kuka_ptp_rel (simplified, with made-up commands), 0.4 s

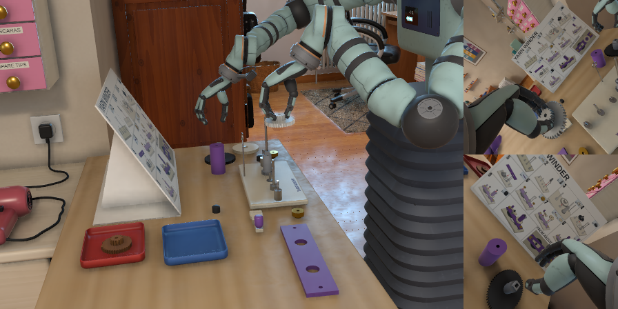R joints 54 57 -65 98 57 -67 81, 543 -227 122, 0 0 -100, 100 3 0, 34, tips 13 16 104, 20 63 106, 5 63 105. L joints 38 33 -34 126 70 -128 96, 437 119 219, 0 0 -100, -99 11 0, 14, tips 13 -24 104, 20 -52 105, 6 -51 105. Torso joints 311. Base. Camera 667 1201 529, -11 -94 -34, -99 14 -6

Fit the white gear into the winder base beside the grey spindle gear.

R: PTP_REL {A1 0.02, A2 0.00, A3 0.00, A4 0.15, A5 -0.03, A6 -0.17, A7 0.16}
R: GRIP(34.6)
L: PTP_REL {A1 2.24, A2 -9.73, A3 -10.20, A4 -8.61, A5 -12.03, A6 4.46, A7 1.46}
L: GRIP(0.0)
